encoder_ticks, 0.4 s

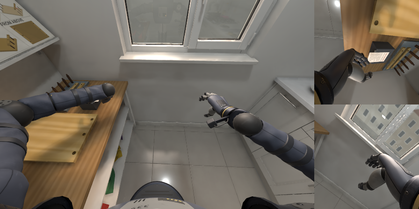R joints 11 66 -23 138 17 -55 55, 494 -244 1049, 46 8 -88, 87 15 47, 70, tips 15 5 125, 21 89 125, 4 89 125, -12 90 121, -27 89 109. L joints 79 44 -100 86 35 -78 -77, 660 394 994, 68 72 -11, 7 8 99, 25, tips 15 -27 124, 21 -67 125, 4 -67 125, -13 -68 121, -28 -70 109. Torso joints 763. Base. Head 0 48. Camera 130 -1 1472, 67 0 -74, 0 -100 0
2169,2793,1787,3616,2236,1423,2673,70,15,5,125,21,89,125,4,89,125,-12,90,121,-27,89,109,2952,2548,915,3023,2447,1160,1172,25,15,-27,124,21,-67,125,4,-67,125,-13,-68,121,-28,-70,109,763,0,0,2048,2049,2593

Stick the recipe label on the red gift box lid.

2166,2793,1787,3615,2234,1426,2674,70,15,5,125,21,89,125,4,89,125,-12,90,121,-28,91,108,2880,2503,889,2926,2401,1236,1219,26,15,-27,124,21,-68,125,4,-67,125,-13,-68,121,-28,-70,109,764,0,0,2048,2051,2593
